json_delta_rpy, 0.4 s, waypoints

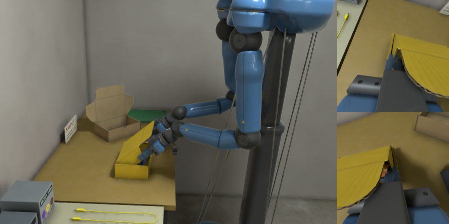R 457 -141 117, 74 -1 -67, -3 -100 -3, 3. L 459 74 118, 75 0 -67, 3 -100 3, 3. Base. Camera 317 1309 798, 2 -94 -34, -100 -4 4

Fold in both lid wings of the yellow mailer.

{"right": {"position": {"x": -7.0, "y": 0.4, "z": -15.1}, "rotation": {"roll": -0.2, "pitch": -6.9, "yaw": 0.5}, "grip": 0.05}, "left": {"position": {"x": -7.5, "y": 0.1, "z": -16.9}, "rotation": {"roll": 0.1, "pitch": -6.7, "yaw": -0.4}, "grip": 0.25}, "base": {"forward": 0.1, "left": 0.0, "turn_left": 0.0}}
